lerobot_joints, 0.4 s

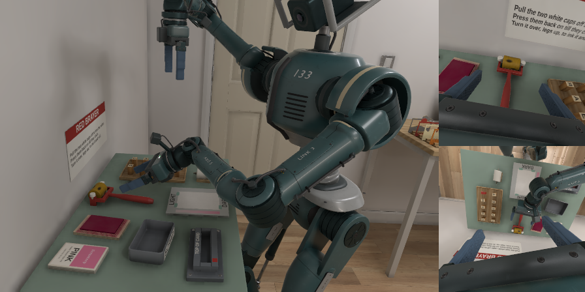R joints 137 41 -107 105 -53 97 -119, 381 -168 381, 0 0 -100, 0 100 0, 110. L joints 56 6 -88 93 0 -64 -107, 507 -138 80, 78 -38 -50, -45 -89 -1, 110. Torso joints 431. Base. Camera 615 698 520, -38 -85 -37, -92 38 7
{"right_j1.pos": 137.3, "right_j2.pos": 41.2, "right_j3.pos": -107.0, "right_j4.pos": 104.9, "right_j5.pos": -52.7, "right_j6.pos": 96.5, "right_j7.pos": -119.5, "right_grip.pos": 100, "left_j1.pos": 56.4, "left_j2.pos": 5.7, "left_j3.pos": -87.8, "left_j4.pos": 92.5, "left_j5.pos": 0.4, "left_j6.pos": -64.4, "left_j7.pos": -106.8, "left_grip.pos": 100, "t1.pos": 431.3, "forward.pos": 0.0, "left.pos": 0.0, "turn_left.pos": 0.0}

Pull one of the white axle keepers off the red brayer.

{"right_j1.pos": 137.3, "right_j2.pos": 41.2, "right_j3.pos": -106.9, "right_j4.pos": 104.9, "right_j5.pos": -52.7, "right_j6.pos": 96.5, "right_j7.pos": -119.5, "right_grip.pos": 100, "left_j1.pos": 55.9, "left_j2.pos": 5.6, "left_j3.pos": -87.8, "left_j4.pos": 92.7, "left_j5.pos": 0.1, "left_j6.pos": -65.2, "left_j7.pos": -106.4, "left_grip.pos": 100, "t1.pos": 431.3, "forward.pos": -0.2, "left.pos": 0.2, "turn_left.pos": 0.0}
